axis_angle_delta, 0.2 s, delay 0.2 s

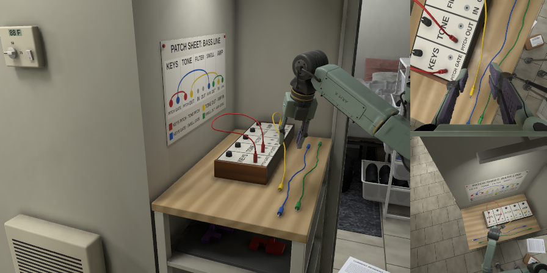R 500 307 132, 29 -16 -94, -73 -68 -11, 41. Base. Camera -43 1181 484, 69 -65 -32, -70 -72 -3

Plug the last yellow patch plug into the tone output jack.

position: -2.4 5.8 -6.0; rotation: 0.72 0.43 -0.55 24.9
base: 0.0 0.0 0.0
